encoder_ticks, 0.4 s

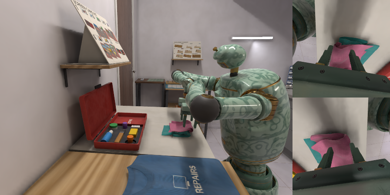R joints 119 21 -91 128 123 -94 45, 386 -12 65, 5 14 -99, -100 0 -5, 48. L joints 115 37 -87 138 124 -100 42, 384 86 65, 6 -15 -99, 100 1 6, 48. Torso joints 155. Base. Camera 533 934 427, 10 -96 -24, -99 -10 1
3406,2286,1007,3500,3446,976,2561,48,3352,2469,1060,3614,3461,912,2525,48,155,0,0,2048

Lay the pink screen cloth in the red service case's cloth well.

3398,2286,1003,3502,3434,979,2561,48,3344,2469,1055,3616,3449,915,2525,48,155,0,0,2048
